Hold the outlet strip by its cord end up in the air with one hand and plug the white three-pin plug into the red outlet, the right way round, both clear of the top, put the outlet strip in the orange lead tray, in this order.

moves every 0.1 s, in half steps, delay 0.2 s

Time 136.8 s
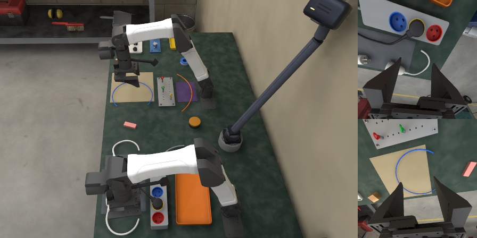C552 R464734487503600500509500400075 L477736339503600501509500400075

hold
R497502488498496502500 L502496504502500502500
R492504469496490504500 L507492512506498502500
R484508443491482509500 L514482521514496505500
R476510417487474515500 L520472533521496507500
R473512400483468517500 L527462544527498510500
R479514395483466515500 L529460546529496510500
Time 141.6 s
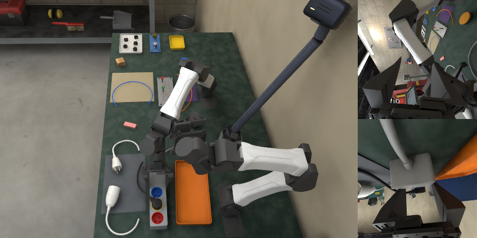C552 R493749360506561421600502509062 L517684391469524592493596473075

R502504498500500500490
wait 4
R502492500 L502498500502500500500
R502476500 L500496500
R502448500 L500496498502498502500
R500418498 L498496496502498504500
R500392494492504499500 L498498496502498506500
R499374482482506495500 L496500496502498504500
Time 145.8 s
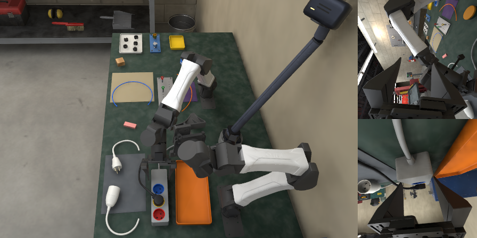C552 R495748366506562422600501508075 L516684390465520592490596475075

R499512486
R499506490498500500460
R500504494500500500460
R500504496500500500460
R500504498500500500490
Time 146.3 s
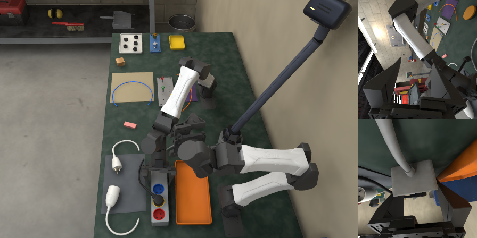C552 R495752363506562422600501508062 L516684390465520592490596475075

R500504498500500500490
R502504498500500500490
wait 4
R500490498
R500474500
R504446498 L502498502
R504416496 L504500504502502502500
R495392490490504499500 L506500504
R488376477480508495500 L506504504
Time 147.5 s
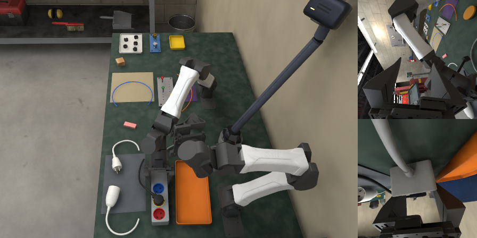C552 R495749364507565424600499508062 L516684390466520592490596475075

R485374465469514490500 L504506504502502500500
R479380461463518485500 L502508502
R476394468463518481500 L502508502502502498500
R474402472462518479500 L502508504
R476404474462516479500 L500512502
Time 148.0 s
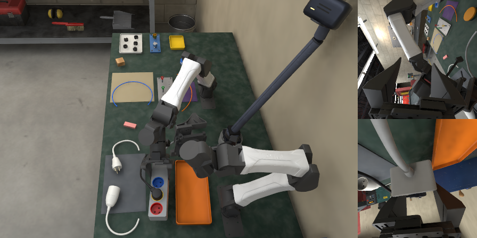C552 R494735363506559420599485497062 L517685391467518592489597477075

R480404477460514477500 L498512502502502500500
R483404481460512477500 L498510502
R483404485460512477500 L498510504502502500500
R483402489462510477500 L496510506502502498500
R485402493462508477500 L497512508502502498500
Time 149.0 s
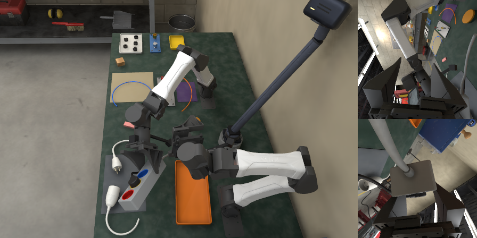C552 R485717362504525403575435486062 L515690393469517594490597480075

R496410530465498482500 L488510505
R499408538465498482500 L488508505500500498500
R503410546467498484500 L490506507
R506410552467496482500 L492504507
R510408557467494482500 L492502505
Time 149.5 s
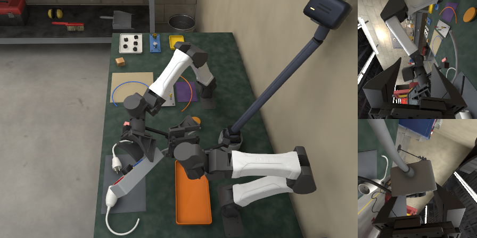C552 R484709370505507400555417496062 L513692394470516594491598480075

R515404565467492482500 L492504505
R523400571469490480500 L494504506
R533398576469488480500
R542400577471488480500 L496502502
R539410571475488486500 L496502502
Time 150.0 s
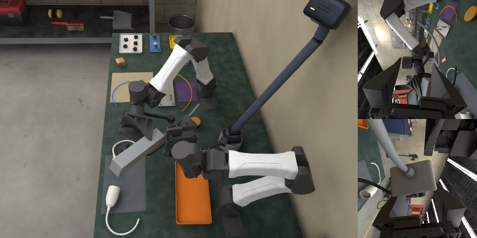C552 R486697384508489401530406513062 L511692396470516594491598480075

R532424560479490493500
R521442539482496501500 L498500502
R512458523
R507466512
R505466508491502509500
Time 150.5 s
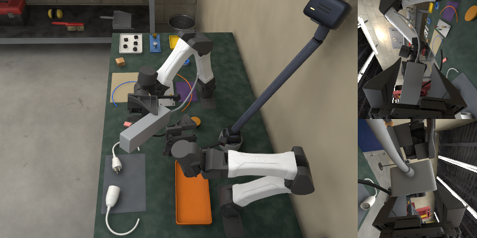C552 R492687396512477403514404524062 L511692396470516594491598480075

hold
hold
hold
L479500510500500502500
L461500517
L453500519498502504500
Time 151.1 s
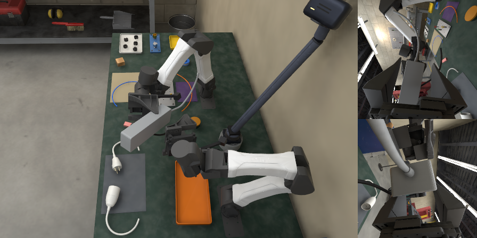C552 R492687397513478403513404524062 L510692396470516594491598480075

L459498517
L473498512
R505464508
L496498502500500502500
hold
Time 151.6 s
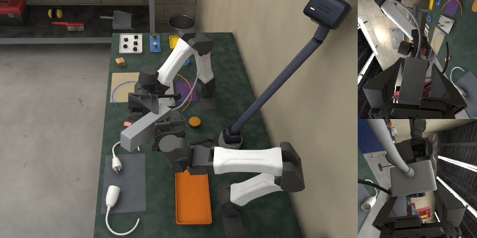C552 R492687397513478403513404524062 L502693400471516594489597480075

L496498502
L488500507500500502500
L479500512498500504500
L469502518
L467502520
L471502520
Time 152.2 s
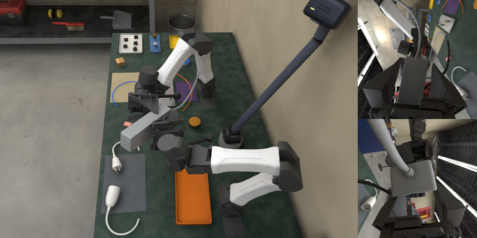C552 R492687397513478403513404524062 L500693401471517594488597479075

L475500516
L485498511
L491498509500500502500
hold
hold
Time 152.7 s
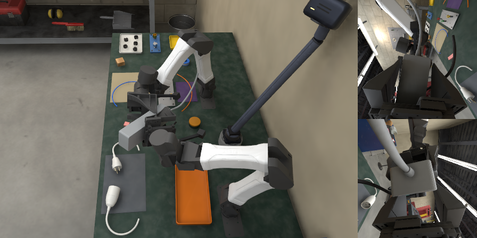C552 R491687397511478403513404524062 L494694404470517594487597479075

hold
L498498506500502500460
L498498506500502500460
L498500504500500500460
L500502504500500500490
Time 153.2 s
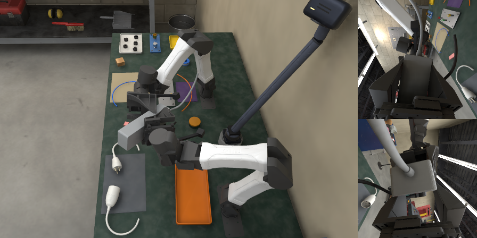C552 R491687397511478403513404524062 L494693405470517594487597479062

L500502504500500500490
L500502504500500500490
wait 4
R512468503491498511513 L500498504500500502500
R510470503491498509500 L500494502500502504500
R508480501494500506500 L498486502503502510500
R504494502498500502500 L498474502503502516500
R498504506500500500500 L498466502503502520500
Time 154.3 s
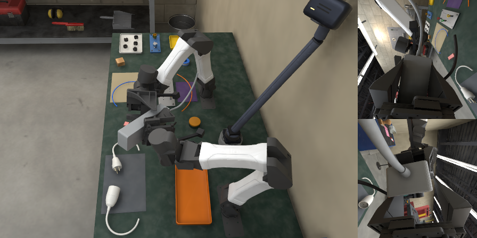C552 R491686397511477403514404525075 L494694405470517594487597479062

R489510515500500498500 L498462502504502522500
R474516528502500498500 L500462502
R455520539506502496500 L502466500504504522500
R440524528509504487500 L510474499500506526500
R432524509511508479500 L518486495494510530500
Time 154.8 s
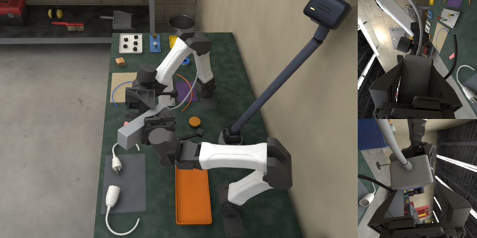C552 R486689402510478403513404523075 L494693404470516594485597479062

R427528485514510471500 L519498489490512533500
R426532471516512469500 L519506487488516533500
R427534463518514467500 L513506485487514537500
R431536465520514467500 L507504485487514541500
R437534466520512467500 L499500484487514543500
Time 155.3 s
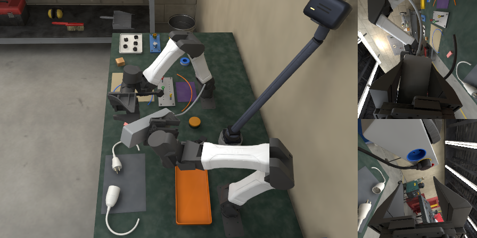C552 R469695399499489401493401512075 L498699402475523594470591470062

R446530468522512468500 L493498482487512543500
R452528467522512468500 L489498483485512543500
R458524469522510470500 L487498483485514541500
R462524469520510473500 L487498481487514539500
R464524472520510475500 L487496481487514539500
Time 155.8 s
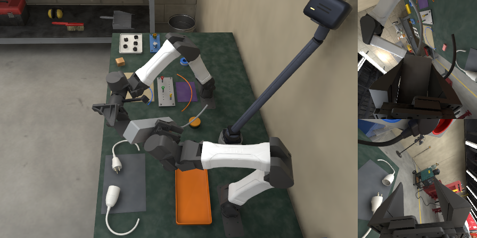C552 R456702391488508401467406496075 L498706397477532592447575461062

R468524476522510474500 L489496483487516539500
R470524478522508474500 L489494487489518537500
R477524482522508474500 L493492490490520533500
R481526483524508474500 L500490494490520531500
R485528489524510474500 L508488499494522528500
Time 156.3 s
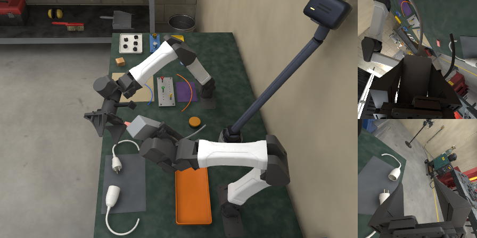C552 R449707386485528405446417484075 L497711392481541589429556459062

R487532491524510474500 L516488503498526526500
R490538495526510472500 L529486508499528520500
R490542499528510472500 L539482511503530516500
R494546504530510472500 L539478515507526514500
R499550508530510472500 L533474518509522511500
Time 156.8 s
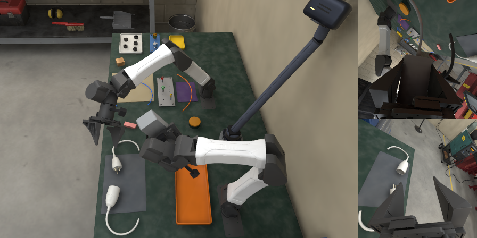C552 R446714384487551415428436473075 L504713391493547588416545469062

R501558512530510474500 L519474515509516509500
R503564516530510474500 L509476511
R505570518532510474500
R507570520530510474500
R507560518525508478500
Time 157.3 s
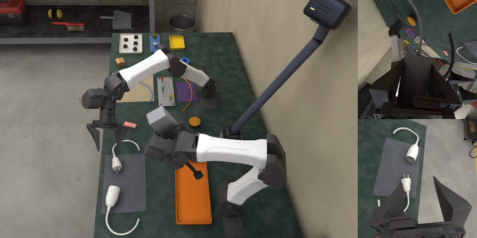C552 R447728388494573432414462466075 L510713392501547588413544477062

R507544516519506485500
R505524508
hold
hold
R500518498504500498480
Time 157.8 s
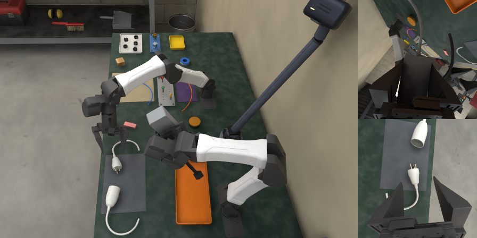C552 R448737391500582442409476466075 L510713392501547588413544477062

R502532496
R501548492506500500500
R501558492506502500500
R499562492
R502560494
R502552494502500500500
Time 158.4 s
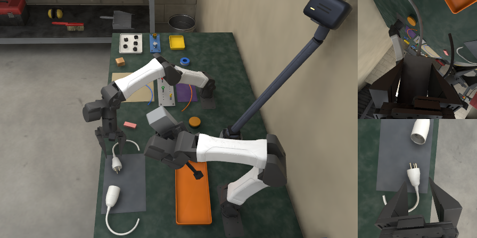C552 R448745389500583445409477466055 L510713392501547588413544477062

R502540494
R500526494
R500518496
R502512498502500498500
R502508498502500498460
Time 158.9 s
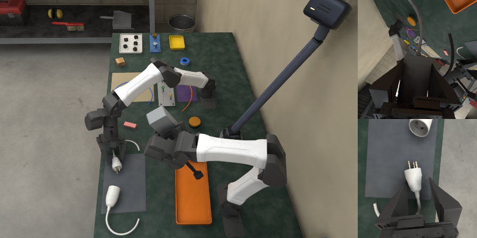C552 R448754388500584445409477466055 L510713392501547588413544477062

R500506498502500500460
R500506498502500500460
R502506498500500500468
hold
hold
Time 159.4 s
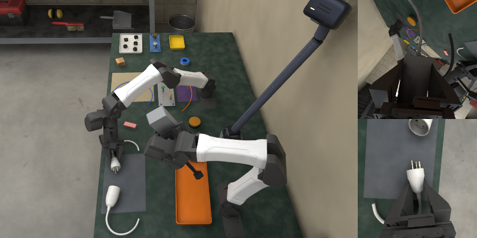C552 R448754388500584445409477465031 L510713392501547588413544477062

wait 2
R504496502
R504480504
R508450505500500502500
R508418505499500508500
R504388502493498521500
R500376502488500531500
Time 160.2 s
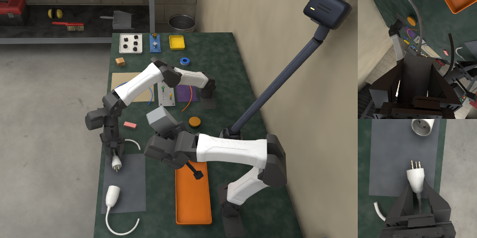C552 R449748389500584447409478465031 L510713392501547588413544477062

R504380504487500537500
R513390509487500539500
R521398513489500539500
R525404516489500537500
R527406520489500537500
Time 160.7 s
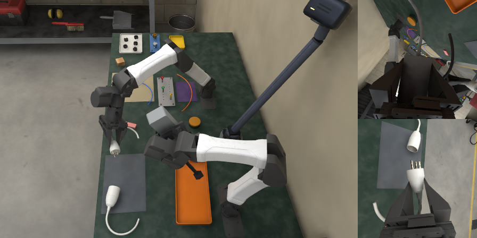C552 R451722392476576440419450469031 L510713392501547588413544477062

R526410524489502537500
R528414526489502537500
R530422528489500537500
R534424532489500539500
R537426536487500539500
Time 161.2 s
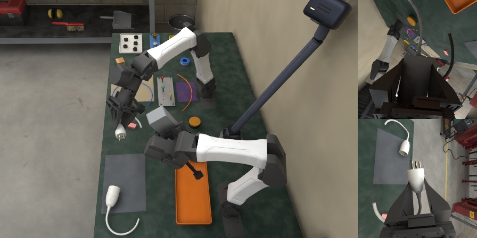C552 R458703398456561435437427474031 L510713392501547588413544477062

R537426536487500539500
R539428535487500541500
R543428535487500543500
R549430535487500543500
R550432533487500541500
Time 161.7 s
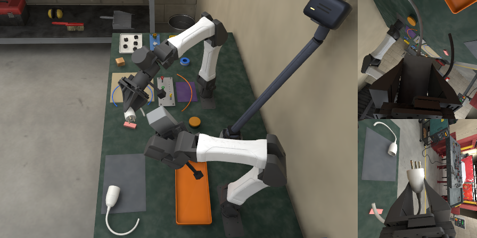C552 R467687407439539430463409482031 L510713392501547588413544477062

R550432529485500541500
R550434523485498541500
R553438514485498539500
R548450497488500529500
R538466477489500519500
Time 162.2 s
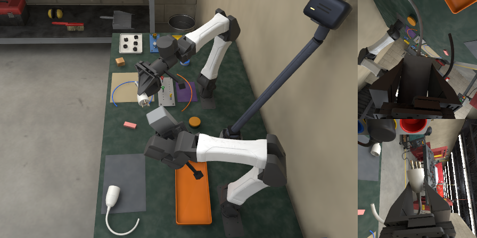C552 R479674413432510428494401491031 L510713392501547588413544477062

R524478472
R514486477
R507488485
hold
hold
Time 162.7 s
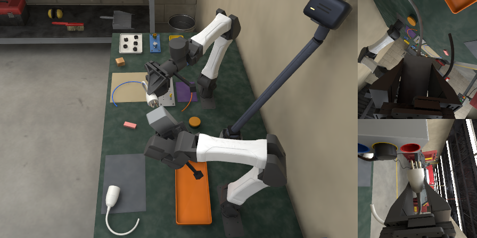C552 R485671408432504427501400494031 L510713392501547588413544477062

hold
R503488492494500504500
R505492482494498504500
R504496478492498503500
R503498480494498500500
R503498486
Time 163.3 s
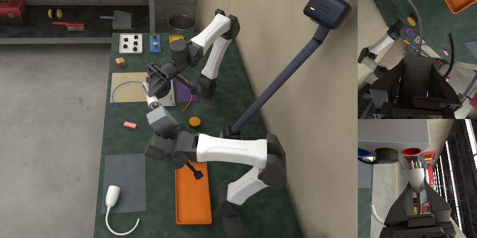C552 R485671405432503427502400495031 L510713392501547588413544477062

R502494494
hold
hold
R504484494494500504500
R503480488492500505500
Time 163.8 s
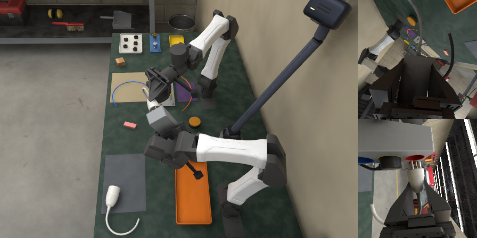C552 R486673403433503426501400496031 L510713392501547588413544477062

R505478484492500505500
R505478484
R505476488
hold
R500482500494500502500
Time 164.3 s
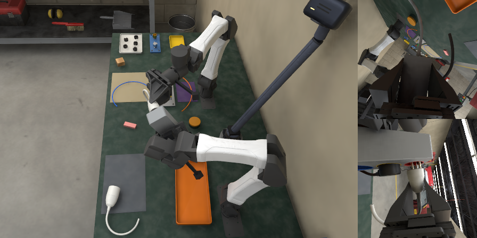C552 R487671400433501426502400497031 L510713392501547588413544477062

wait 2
R502492498
R502496498496500500500
R502496498
R502492496
R503492492498498500500
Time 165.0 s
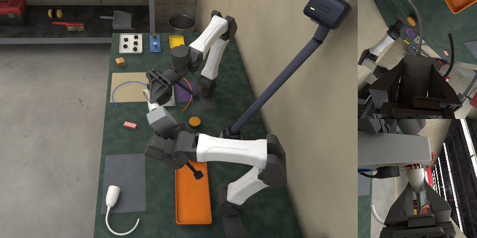C552 R487671399433500426502400498031 L510713392501547588413544477062

R507492487498496500500
R513490483496494500500
R519488481496492500500 L497478512
R526494476496488500500 L497480514511506509500
R536496469496482500500 L495482516509508511500
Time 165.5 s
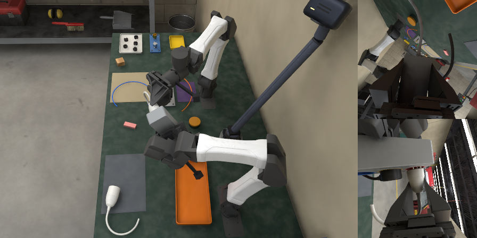C552 R487672398434501425501400498031 L510713392501547588413544477062

R546498465498476500500 L495484516
R555500460498472500500 L495486518507508512500
R555502462498472500500
R552500466
hold
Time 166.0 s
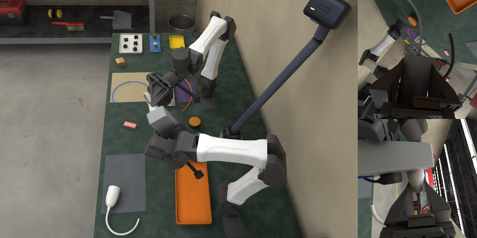C552 R489672396435500424501400498031 L510713393501547588413545478062

hold
R569504457500464498500 L490486523507510514500
R586506446500456498500 L486488531505512516500
R606508436500446498500 L484488535505514516500
R625512429502436498500 L483490539505518518500
R647518421502426496500 L481492545505520518500
R670524416504418496500 L479496550503522518500
R690526408504408494500 L482498553503522520500
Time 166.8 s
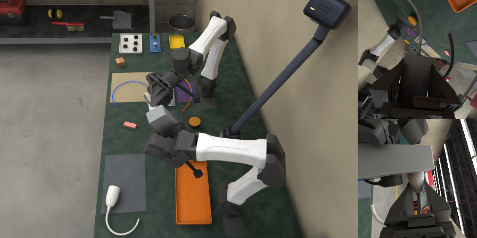C552 R489672396436500424502400498030 L509713394502547588413544478062

R708528401504400494500 L482500557504524522500
R719530398504394494500 L484500557504524522500
R729532398506388494500 L484502557504524522500
R735534397506384494500 L486502559
R739534397 L486502559502526522500
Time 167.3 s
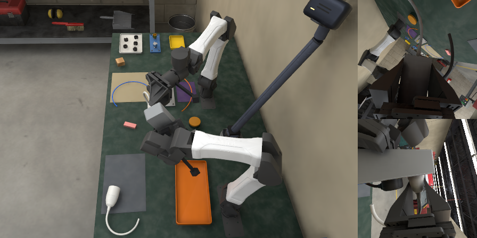C552 R488671396435500424502400499030 L508712395504547588413544480062

R743534395506382494500
R741534393 L490504557
R729534396506386494500 L492504553504522522500
R714532401504394494500 L493504549504520522500
R698530404504402494500 L495502544505518520500
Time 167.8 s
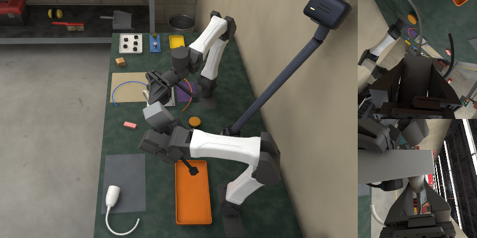C552 R488671397433500425502400499030 L507712396505547588413544481062

R682526409504410496500 L499498540505516520500
R664522412502418496500 L500494534505514518500
R645518420500426496500 L500492530505512518500
R623516427500436498500 L498492528505510518500
R604512435500444498500 L498490524505510516500
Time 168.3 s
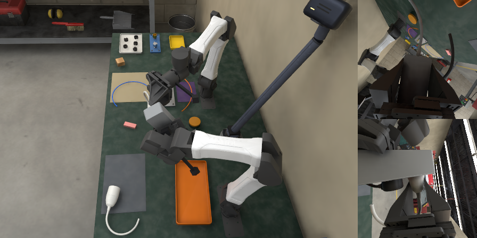C552 R488672397433501426501400498030 L508713396503546589413545480062

R582508444500454498500 L499488520505508516500
R565504453498462498500 L499486516507506514500
R548502465498472498500 L499484514
R529500478498482500500 L497482510507506514500
R511496489496490500500 L499482508507504512500
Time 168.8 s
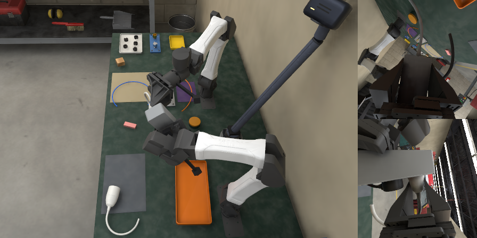C552 R488672397433501426501400498030 L509713396502546589414545478062

R496494500496500500500 L498480504
R479490514494510500500 L498478502509502511500
R469486522494516502500 L498476502
R469486522494516502500
L498476504509504509500
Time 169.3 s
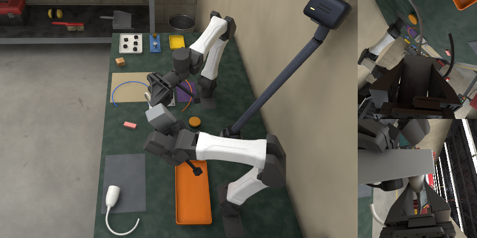C552 R487672398432501427501400498030 L509713395501546589414545477062

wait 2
R471484520496516502510 L494476506509506511500
L491476509509508511500
R477484518 L483474511509510511500
R487486515496506502500 L477474514509512511500
R501486518 L479474514
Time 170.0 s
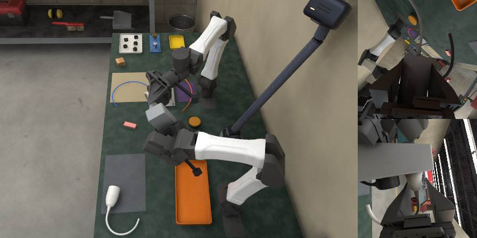C552 R484671399428500430501400498040 L508713395503547588413545479062

R516486523 L485474513
R530490534
R541490543500502502535 L491474515
R536486562503500508500 L483474519515500509500
R520480583509500515500 L470470526517494511500
